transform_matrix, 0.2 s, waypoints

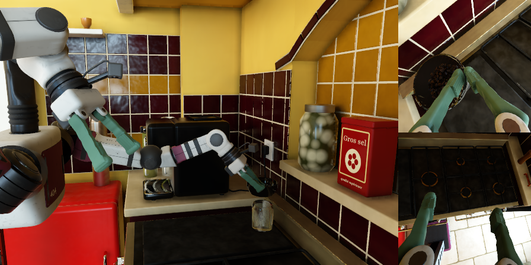R 296 -298 1297, 57 -22 -79, -36 -93 0, 100. L 711 63 1082, 63 -27 -73, -44 -90 -4, 1. Camera 334 -797 1409, 20 97 -16, 98 -20 0
right matrix: 0.734 -0.365 0.573 0.296 -0.289 -0.931 -0.223 -0.298 0.614 -0.002 -0.789 1.297; gripper: 0.100
left matrix: 0.641 -0.436 0.632 0.711 -0.341 -0.899 -0.274 0.063 0.688 -0.040 -0.725 1.082; gripper: 0.001

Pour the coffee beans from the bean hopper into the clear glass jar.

right matrix: 0.734 -0.364 0.573 0.295 -0.289 -0.931 -0.222 -0.298 0.614 -0.002 -0.789 1.297
left matrix: 0.640 -0.436 0.633 0.710 -0.342 -0.899 -0.273 0.063 0.688 -0.042 -0.725 1.081; gripper: 0.000
